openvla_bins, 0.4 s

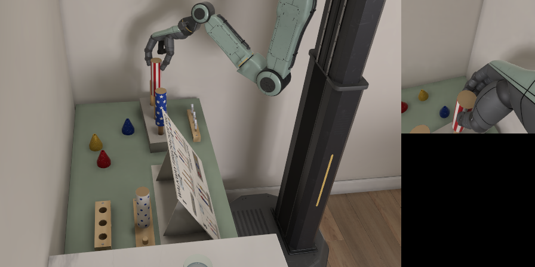R -165 -263 1737, -27 91 30, -83 -38 41, 35, tips 19 28 148, 31 82 150, 8 82 150, -13 51 68. Base. Camera 1195, 5 -78 -63

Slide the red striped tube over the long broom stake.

126 150 145 128 128 128 45 128 122 130 128 131 129 128 131 129 128 129 128 128 128 128
